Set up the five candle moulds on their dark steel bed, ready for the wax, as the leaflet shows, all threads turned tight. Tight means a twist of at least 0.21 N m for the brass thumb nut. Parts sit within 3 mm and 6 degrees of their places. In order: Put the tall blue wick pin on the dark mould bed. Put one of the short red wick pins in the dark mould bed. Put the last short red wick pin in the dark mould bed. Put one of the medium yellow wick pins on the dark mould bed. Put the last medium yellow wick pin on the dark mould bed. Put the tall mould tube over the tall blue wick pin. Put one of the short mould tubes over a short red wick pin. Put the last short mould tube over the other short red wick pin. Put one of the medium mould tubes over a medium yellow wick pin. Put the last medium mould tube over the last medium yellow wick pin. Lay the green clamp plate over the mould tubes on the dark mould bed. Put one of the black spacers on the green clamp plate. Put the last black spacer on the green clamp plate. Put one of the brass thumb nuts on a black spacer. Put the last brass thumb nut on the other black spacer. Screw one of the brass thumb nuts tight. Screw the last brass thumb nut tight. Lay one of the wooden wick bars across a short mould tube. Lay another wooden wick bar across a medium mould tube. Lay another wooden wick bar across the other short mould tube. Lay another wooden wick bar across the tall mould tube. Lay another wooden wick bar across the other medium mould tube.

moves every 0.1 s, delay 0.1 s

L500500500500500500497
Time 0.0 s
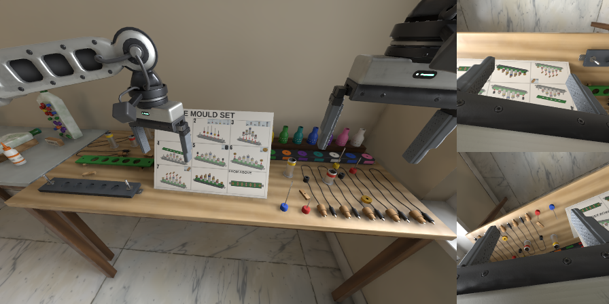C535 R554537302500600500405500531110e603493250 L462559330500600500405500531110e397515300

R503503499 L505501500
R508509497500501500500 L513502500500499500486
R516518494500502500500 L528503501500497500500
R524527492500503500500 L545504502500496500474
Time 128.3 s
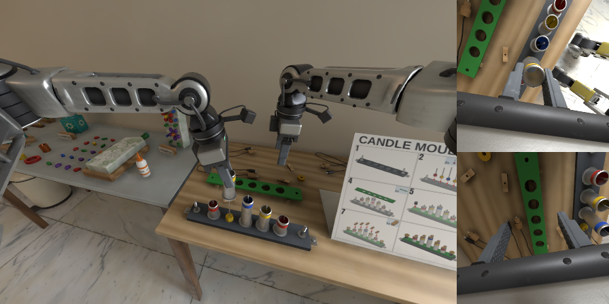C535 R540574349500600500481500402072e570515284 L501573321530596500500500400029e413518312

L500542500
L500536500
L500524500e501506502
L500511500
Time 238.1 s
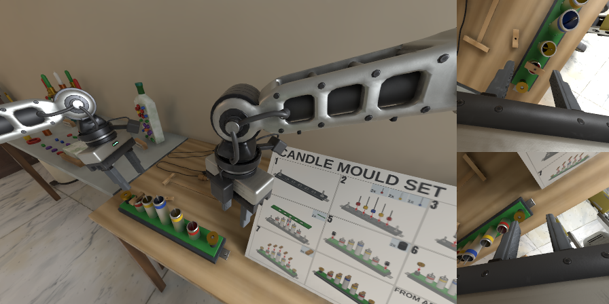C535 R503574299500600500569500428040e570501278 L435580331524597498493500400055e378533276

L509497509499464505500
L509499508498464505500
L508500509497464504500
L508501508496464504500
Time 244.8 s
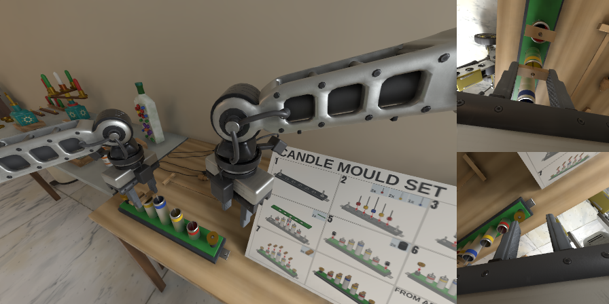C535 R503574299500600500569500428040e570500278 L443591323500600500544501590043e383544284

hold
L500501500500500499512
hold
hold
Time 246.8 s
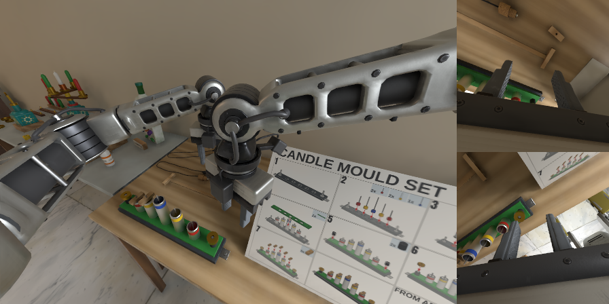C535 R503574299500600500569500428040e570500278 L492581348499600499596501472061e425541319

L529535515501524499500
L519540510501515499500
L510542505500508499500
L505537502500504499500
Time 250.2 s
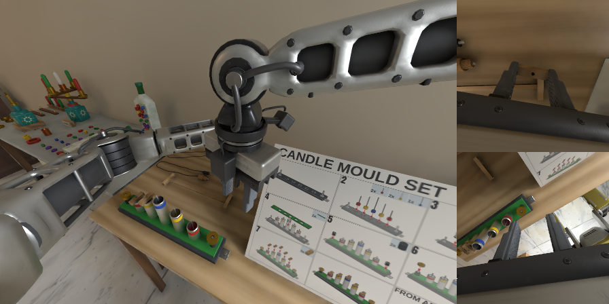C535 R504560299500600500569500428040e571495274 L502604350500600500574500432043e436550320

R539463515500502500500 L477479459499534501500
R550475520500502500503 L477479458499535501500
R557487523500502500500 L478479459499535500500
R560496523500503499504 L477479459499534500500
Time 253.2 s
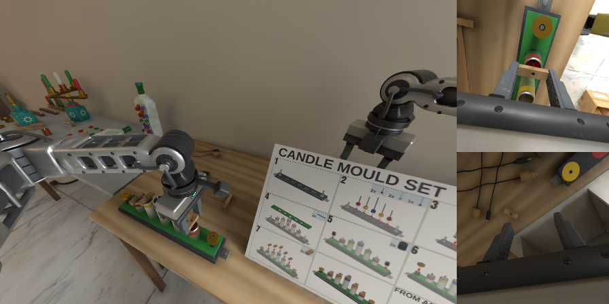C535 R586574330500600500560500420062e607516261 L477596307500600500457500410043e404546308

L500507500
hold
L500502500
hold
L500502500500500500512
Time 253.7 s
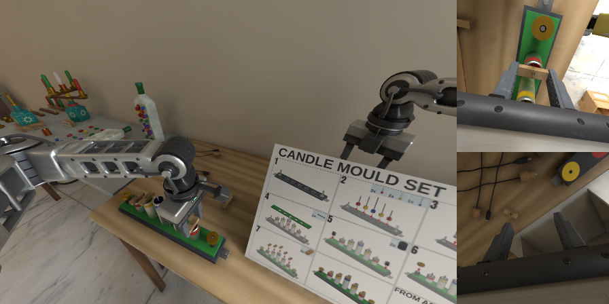C535 R586574330500600500560500420062e607516261 L477598307500600500457500410043e404547308

hold
hold
hold
R501499499 L500498500
R505498496 L500491500
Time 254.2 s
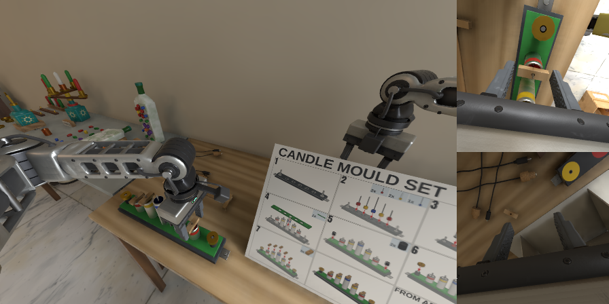C535 R586574330500600500560500420062e607516261 L477599307500600500457500410055e404547308

R512495492 L500481501500499500500
R522490486 L497471506501490502500
R531487480 L494467513501479503500
R536485477 L492476518501471504500
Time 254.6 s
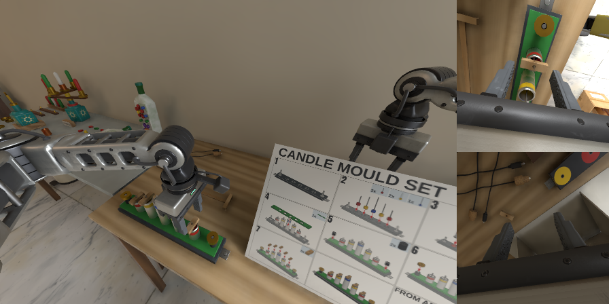C535 R592572326500600500560500420062e611516257 L476591308499600500462500407055e405544308

R538484476 L490487521500465505500
R537484477 L489493522499462506500
R534486478 L489494522499462506500e504491503
R525490484e507497482 L489495521499463506500e501485503
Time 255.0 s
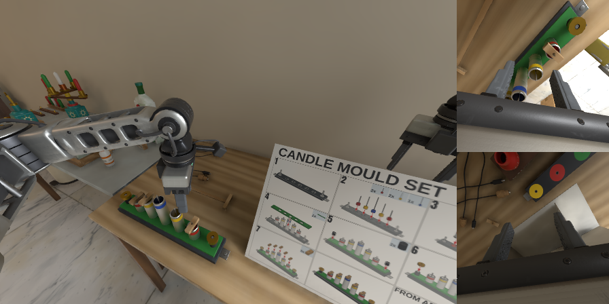C535 R608565316500600500560500420062e618515244 L472584317492600498513499401055e406541310

R516494490 L489494521498462505503e500487501
R507497496 L490494521497462504500e503491502
L491494521496463504500e501491502
R500500500 L491494521496463504500e501492502
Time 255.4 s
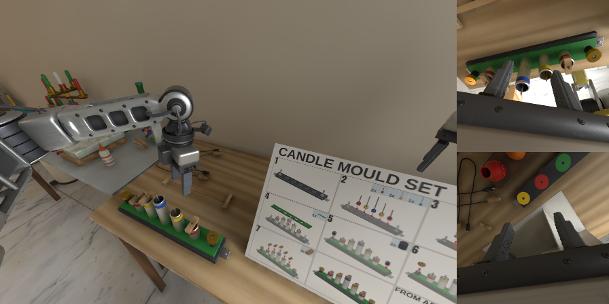C535 R616562311500600500560500420062e620514239 L468581326488599488565499424058e406535310

Re499498500 L491495520495462503500e501495501
L492495520495462502500
L493494521495462502500
L493493521495463501500
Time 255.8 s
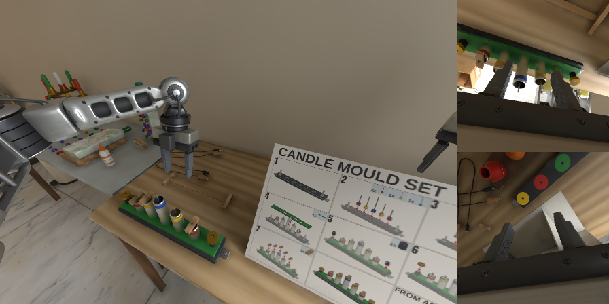C535 R616562311500600500560500420062e620513239 L464578336494597475596499473058e407533311

L493494521495463500500
R500500500 L494494522495462499500
L494494522495463498500
L495495520496467498500
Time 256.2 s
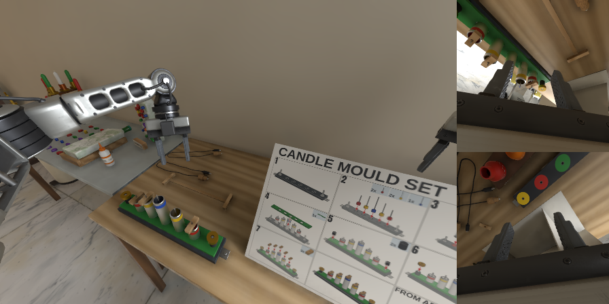C535 R616562311500600500560500420062e620513239 L461575345510594468595500531058e406533310

L496496517497474498500
L498498510498485499500
hold
hold
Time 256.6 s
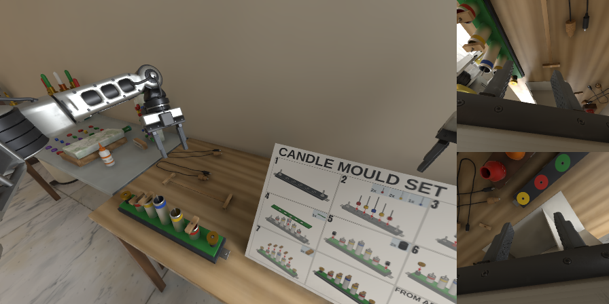C535 R616562311500600500560500420062e620513239 L459573352525592470576500565058e405533310

hold
B500500498
B500500490
B500500479
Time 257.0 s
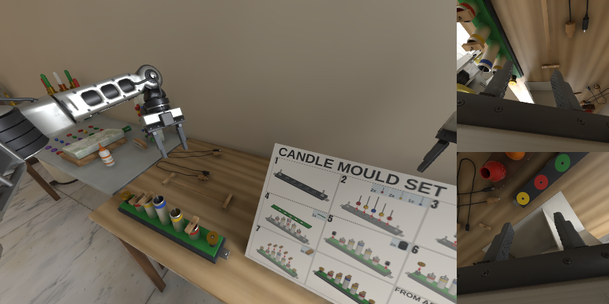C535 R616562311500600500560500420062e620513239 L459574352525592470576500565058e405533310

B500500468
R501500499 L501499500 B500500458
R501500499 B500500448
L501500500 B500500440
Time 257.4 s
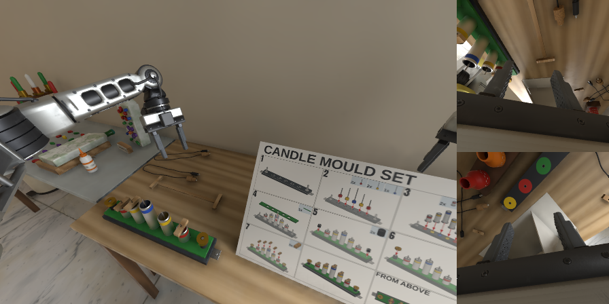C535 R616562311500600500560500420062e620513239 L459573352525592470576500565058e405533310

B500500434
L501500500 B500500429
R500500499 B500500426
B500500424
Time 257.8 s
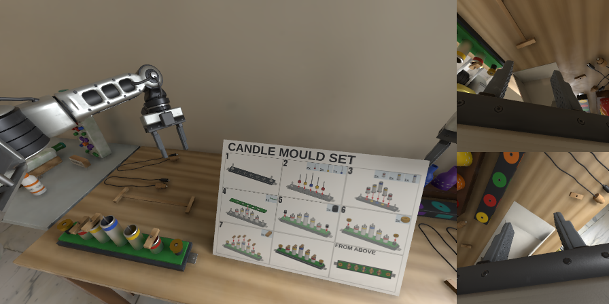C535 R616562311500600500560500420062e620513239 L460573352525592470576500565058e406533310

L500500500 B500500423
R500500500 B500500424
B500500427
B500500432
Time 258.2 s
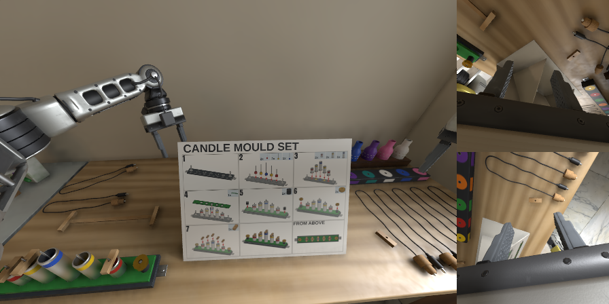C535 R616562310500600500560500420062e620513238 L460573352525592470576500565058e406533310

B500500438
B500500445
B500500454
R499500501 L499500500 B500500464
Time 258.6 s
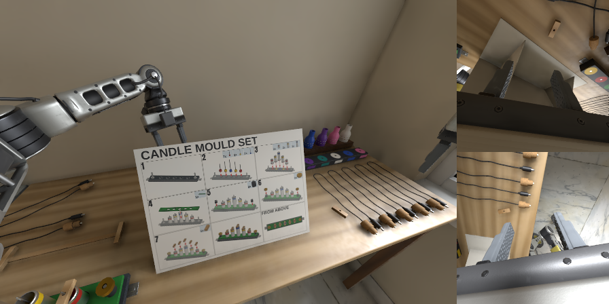C535 R616562310500600500560500420062e620513236 L460573352525592470576501565058e407533312

B500500474
L499500500 B500500484
R499500501 L498500499
hold
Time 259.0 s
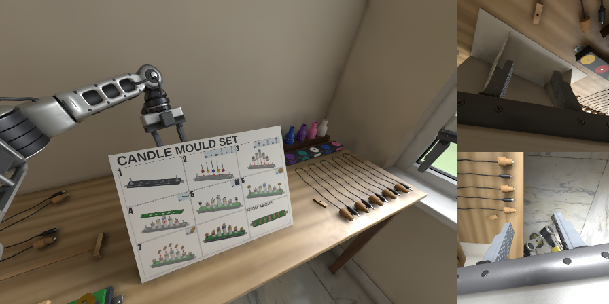C535 R616562311500600500560500420062e620513239 L460573352525592470576500565058e405533310

hold
hold
hold
L499509500
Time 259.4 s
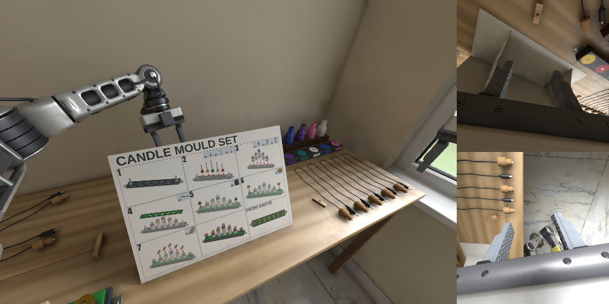C535 R616562311500600500560500420062e620513239 L459573352525592470576500565058e405533310

L497520499
L495534499500499500500
L494545499
L495550498500499500500
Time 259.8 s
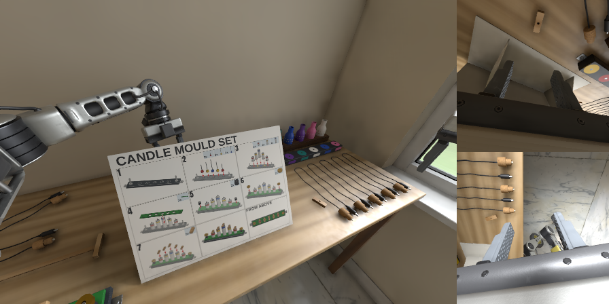C535 R616562311500600500560500420062e620513239 L458585352525592470576500565058e404536309

L496547499
L497536499
L499524500
L500511500
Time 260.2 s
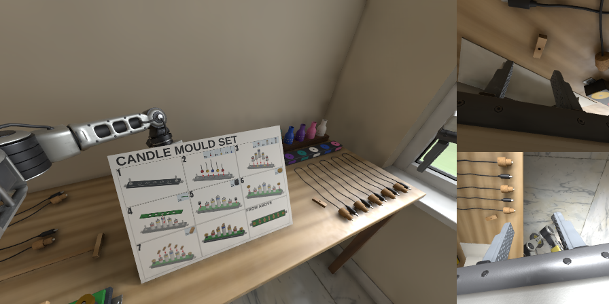C535 R616562311500600500560500420062e620513239 L456603351525592470575501566058e403543307

L500503500
hold
hold
L501506501500500500486
L502512503500500500474
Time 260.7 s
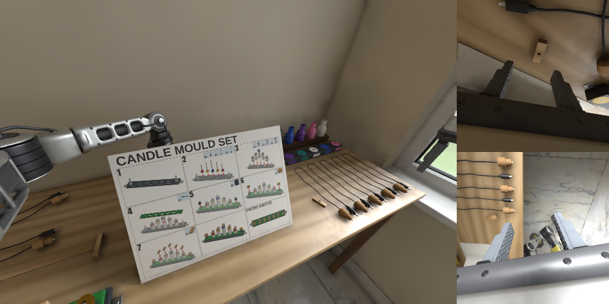C535 R616562311500600500560500420062e620513239 L456605351525592470575500566058e403544307

L502517503
L502519502
L501515501
L500509501
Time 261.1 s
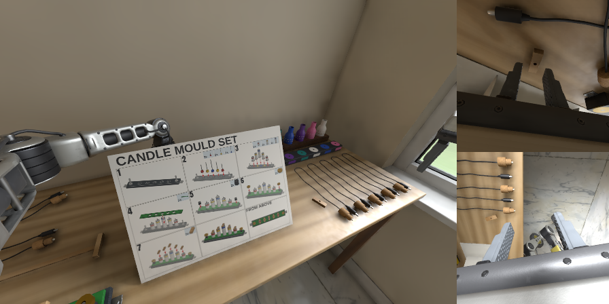C535 R616562311500600500560500420062e620513239 L457612352525592470575501566032e405547309

L500504500
hold
hold
L500500500500500500468
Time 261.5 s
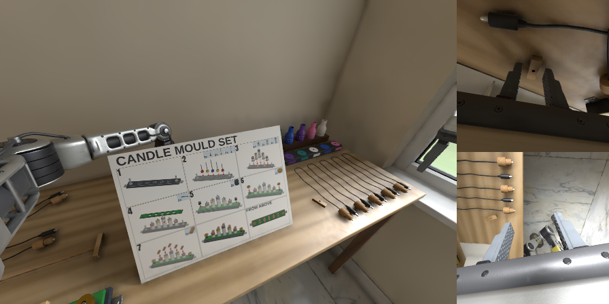C535 R616562311500600500560500420062e620513239 L457614352525592470575500566032e406548309

hold
hold
hold
hold
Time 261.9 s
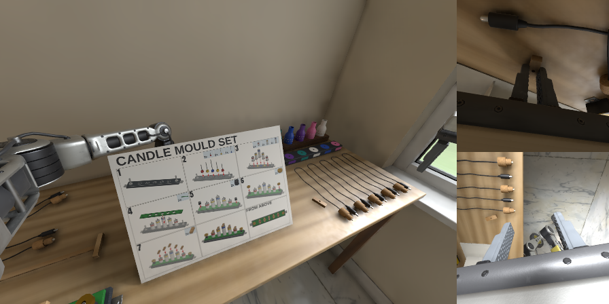C535 R616562311500600500560500420062e620513239 L457614352525592470575500566013e406548309

hold
R494505504 L500493500
R488512508500499500500 L500484500
R479520514 L500472501
R471527520500499500500 L500464500
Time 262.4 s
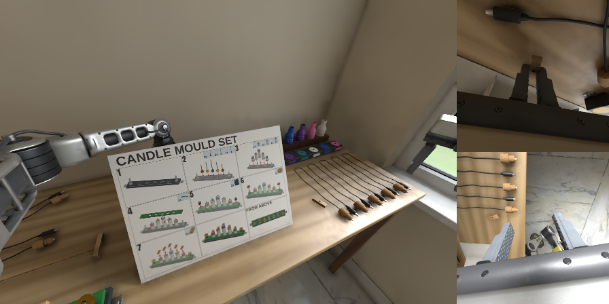C535 R612565313500600500561500421062e619514241 L457609352525592471575500566013e405546309

R467532523500498500500 L500460500
R466533524500498500500 L500460500
R465533524500498500500 L500459500
R465532523500498500500 L500459500e499484500
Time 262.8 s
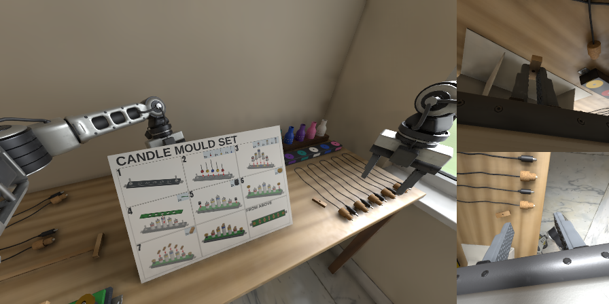C535 R597579324500600500563500422062e614518252 L457592352525592471575500566013e404541308

R466532523501498500500 L500460500e500483501
R467533523501498500500 L500463500
R472535520 L501471500
R478535515500499500500 L500480500
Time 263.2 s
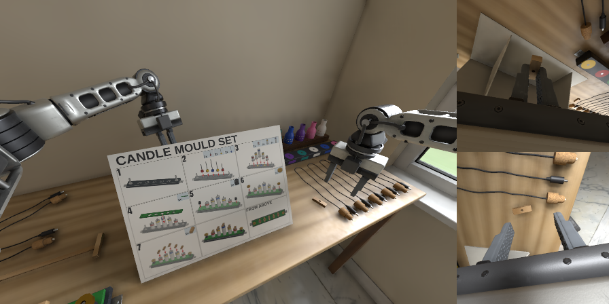C535 R584592333500600500565500424062e605524265 L457576353525592471575500566013e404534309

R488529508 L500490500
R496521503
R500511500
hold
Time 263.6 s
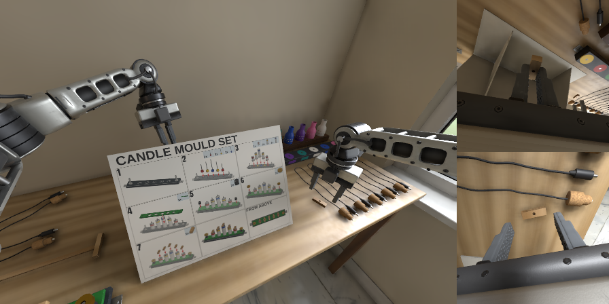C535 R578605337500600499566499425062e600531271 L457570353525592470575501566013e404532309

hold
hold
R500505500e499498500
R501512499
R501517499
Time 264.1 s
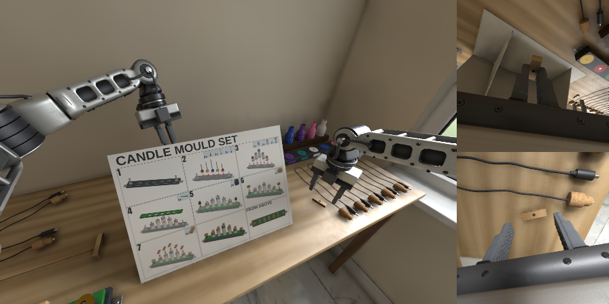C535 R578607337500600500566500425062e600531271 L457571353525592470575501566013e404532309

R501519499
R500515499
R500510499
R500504500
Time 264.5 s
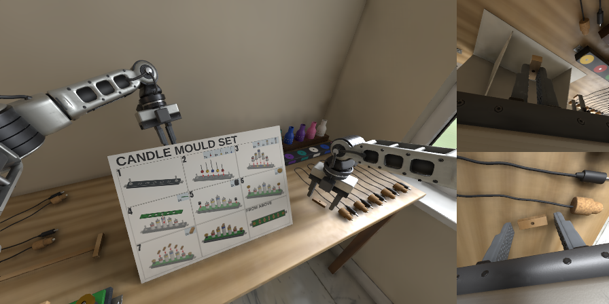C535 R578614336500600500566500425062e599535272 L457571353525592470575501566013e404532309

hold
hold
R500500500500500500460
R500500500500500500460
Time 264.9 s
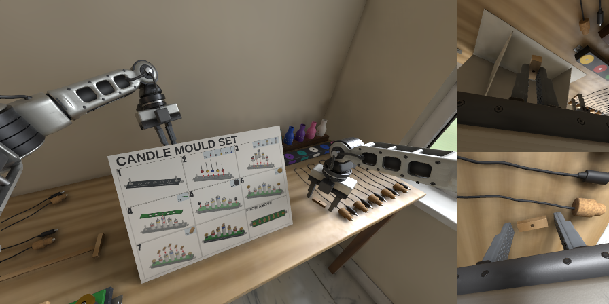C535 R579615336500600500566500425062e599536272 L457571353525592470575501566013e404532309

R500500500500500500460
R500500500500500500490
R500500500500500500490
R500500500500500500490
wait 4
R500491500
R498481499500499500500
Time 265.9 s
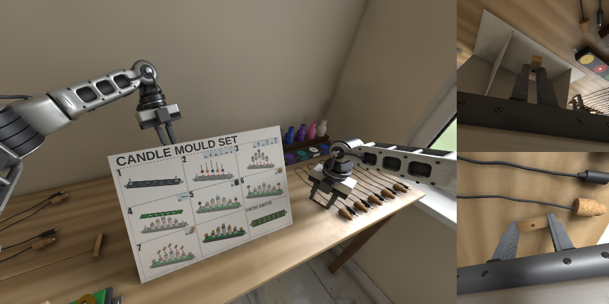C535 R579615336500600500566500425043e599536272 L457571353525592470575501566013e404532309

R489468494500493500500
R477459487500484500500
R464459479500474500500
R454465472499466500500
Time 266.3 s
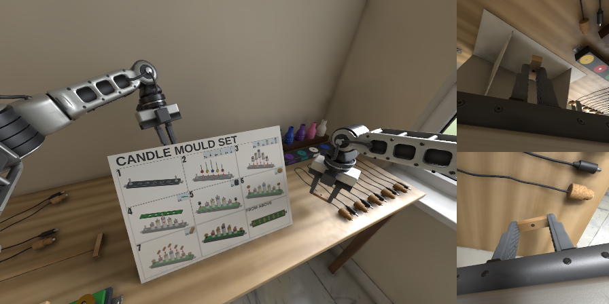C535 R573602334500600500575500433043e601528270 L457571353525592470575501566013e404532309

R450468470499463500500
R449469470499463501500
R449468470499463501500
R448468470500463500500e483480507
